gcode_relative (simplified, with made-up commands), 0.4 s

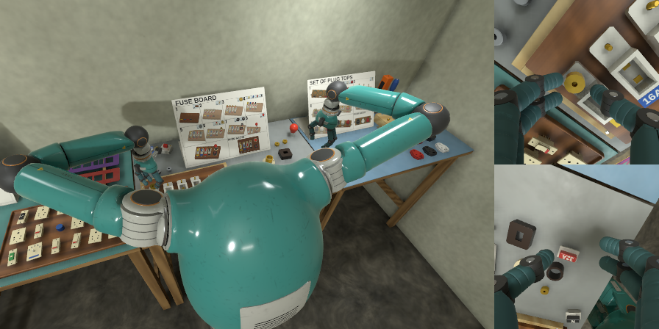R 304 -446 173, 1 0 -100, -92 -38 -1, 47, tips 0 -33 145, 12 32 147, -12 32 147. L 366 241 77, 1 0 -100, -77 -64 0, 28, tips 0 23 145, 12 -22 147, -12 -23 147. Base. Camera -331 162 856, 63 -28 -72, -35 -93 6

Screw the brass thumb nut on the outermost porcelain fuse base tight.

T1 G91 G1 X0.0 Y0.0 Z0.0 A0.0 B0.0 C0.0 S47.5
T2 G91 G1 X1.2 Y-1.3 Z-0.3 A0.1 B0.0 C41.5 S28.3
